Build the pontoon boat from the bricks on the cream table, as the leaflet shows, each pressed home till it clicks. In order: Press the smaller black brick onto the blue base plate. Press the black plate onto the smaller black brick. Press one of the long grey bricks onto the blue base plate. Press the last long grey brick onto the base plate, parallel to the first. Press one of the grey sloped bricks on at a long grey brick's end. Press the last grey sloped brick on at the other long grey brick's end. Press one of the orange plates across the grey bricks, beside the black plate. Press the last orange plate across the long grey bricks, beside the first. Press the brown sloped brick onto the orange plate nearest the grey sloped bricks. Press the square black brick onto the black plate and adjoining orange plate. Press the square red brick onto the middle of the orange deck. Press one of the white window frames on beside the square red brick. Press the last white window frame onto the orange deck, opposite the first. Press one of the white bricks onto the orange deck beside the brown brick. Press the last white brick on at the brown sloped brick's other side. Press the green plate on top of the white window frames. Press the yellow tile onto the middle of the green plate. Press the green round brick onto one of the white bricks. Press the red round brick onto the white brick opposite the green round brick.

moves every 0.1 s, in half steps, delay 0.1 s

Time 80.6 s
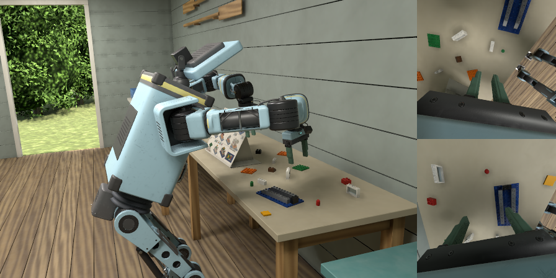C514 R593619614512599503421512440082e562555536 L549601669514599505417515446025e504541731

R528600587497504514500 L477416600504500493500e417470559
R526592580498504512500 L477422600504500493500e414476553
R518566559499504508500 L477442600504500493500
R512538534501502504500 L477464600503500492500
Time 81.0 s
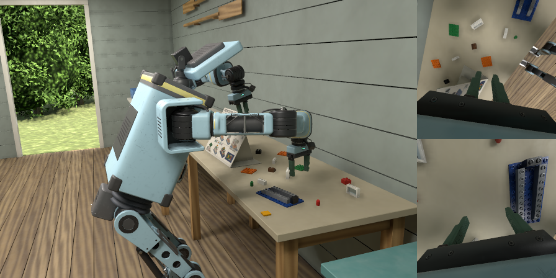C514 R598640632501600500419501442082e566568560 L544584691520598507418521446025e486535745

R506516515 L479484600503500491500
L479496599505500491500
L479500592504500493500e428524533
R503500499 L481500582502500494500
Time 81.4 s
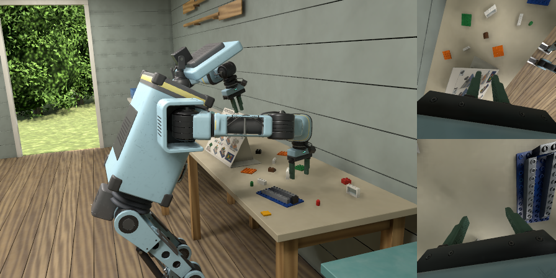C514 R599643635500600501418501442082e566571567 L539580712526596509419527447025e468541755

L487500557501500496500
L494502532503498499500
L500500513
hold
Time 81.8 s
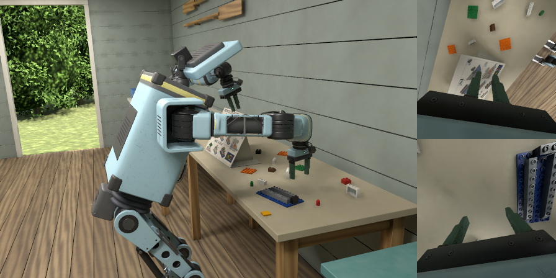C514 R599643635500600501418501442082e566571567 L537580723529595510420530447025e458544759

hold
hold
B501501501
B504504503
B509509506
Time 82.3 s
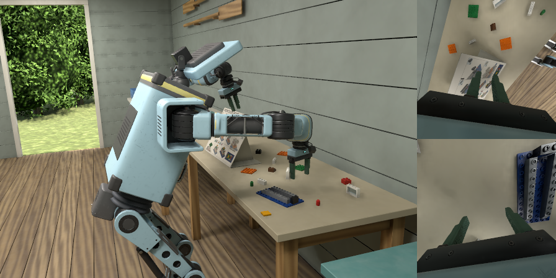C514 R599643636500600501418501442082e566571567 L537580723529595511421530447025e458544759

B513514509
B517518513
B521522516
B525526519
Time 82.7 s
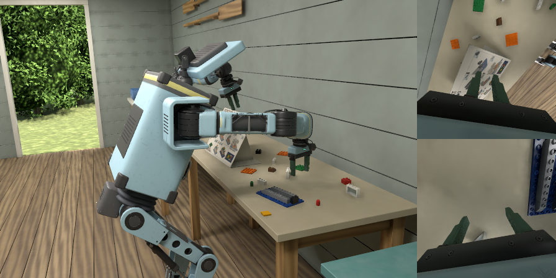C514 R602643649500600501420501440082e570571577 L537580734528595512422530445025e458544766

B528529521
B531532523
B533534524
B535537526
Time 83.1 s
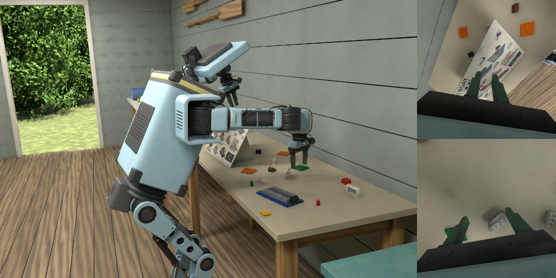C514 R607643675500600501424501435082e580571600 L537580756527595513426530440025e455544782

B536538527
B537539528
B537539528
B536539527
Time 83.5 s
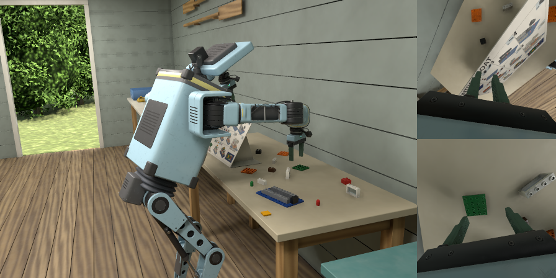C514 R611643709500600501430501429082e590571631 L534580784526595516431530434025e451544803

B535537526
B534536526
B533534525
B530532523
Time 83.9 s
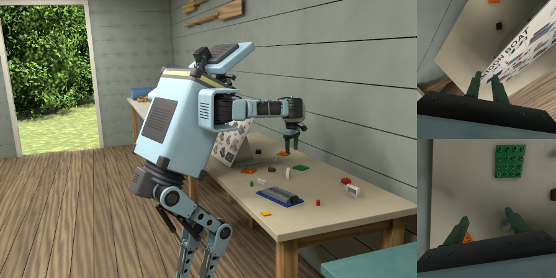C514 R612643742500600501436501423082e597571663 L529580810525595518437530429025e445544823

B527528520
B524525518
B520521515
B516517512
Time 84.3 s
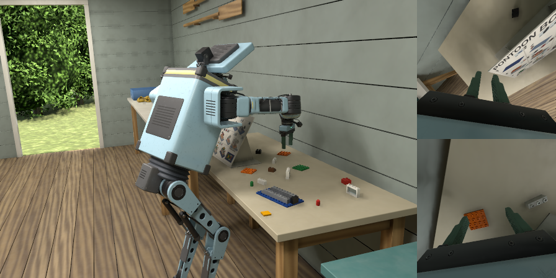C514 R611643766500600501441501420082e601571688 L524580830524595519441530425025e439544838

B512512509
B508508506
hold
hold
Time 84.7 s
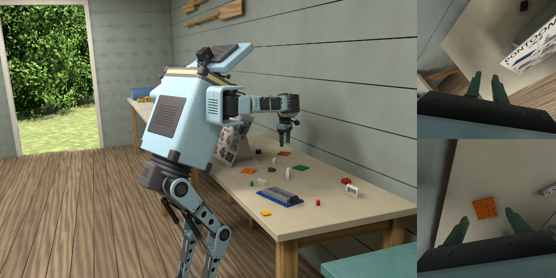C514 R610643776500600501443501418082e602571700 L522581838523595519443530423025e436544845

hold
R498504503500498500500
R495510509
R494512511500498500500
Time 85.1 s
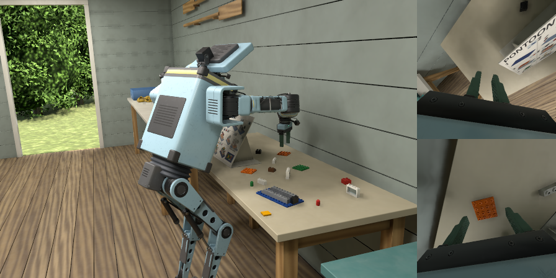C514 R610643776500600501443501418082e602571700 L522580837523595520443530424025e436544845

R497510508500496500500
R498506503
R499502502
hold
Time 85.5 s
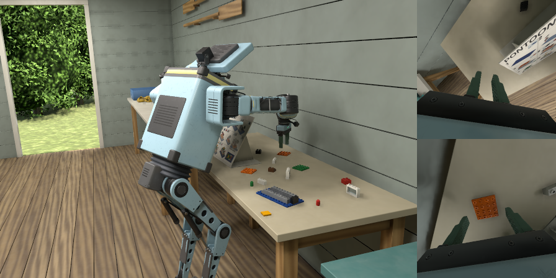C514 R609645778500600501445501417082e601573702 L522580837523595520443530424025e436544845

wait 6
R499500502
hold
hold
hold
R500518500
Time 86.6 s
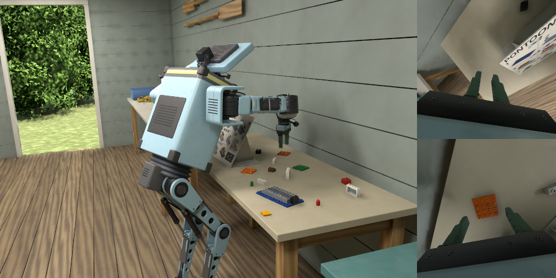C514 R609645778500600501445501417082e601573702 L522580838523595520443530424025e436544845

R502536501
R502552501
R499552502500502500500
R499540502
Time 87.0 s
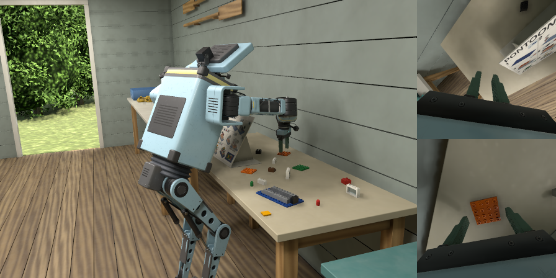C514 R609653778500600501444500417082e600576703 L522580838523595520443530424025e436544845

R500520500
R501508498
hold
hold
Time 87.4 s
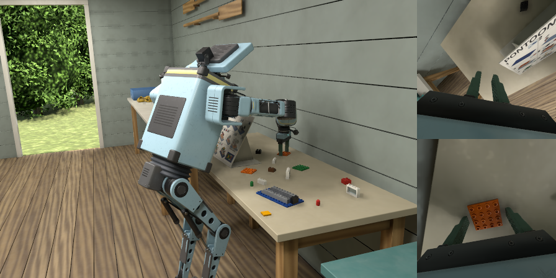C514 R609657778500600501444501417082e599580704 L522580837523595520443530424025e436544845

R500500500500500500460
R500500500500500500460
R500500500500500500460
R500500500500500500460
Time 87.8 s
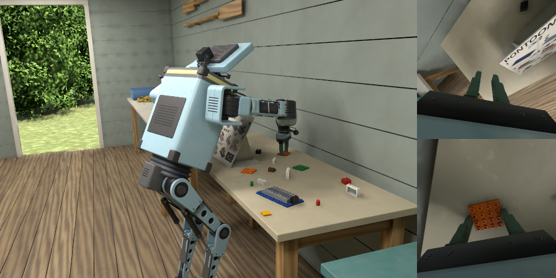C514 R609657778500600501444501417063e599580704 L522580837523595520443530424025e436544845

R500500500500500500490
R500500500500500500490
R500500500500500500490
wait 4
R500460500
R500426500
R502422501
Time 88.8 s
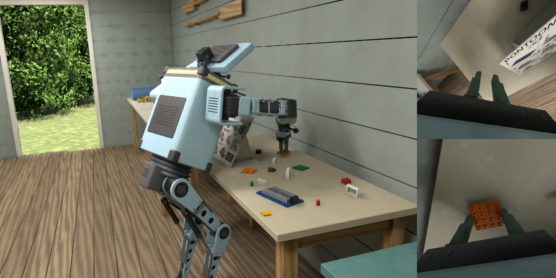C514 R609652778500600501444501417063e599578704 L522580838523595520443530424025e436544845

R500446500
R500470500
hold
hold
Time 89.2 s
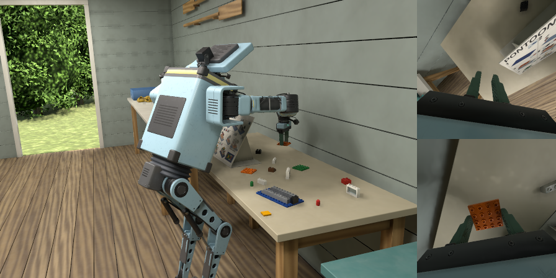C514 R609642778500600501444501417063e601572702 L522580838523595520443530424025e436544845

hold
B498500496
B493497484
B485493467
B476490450
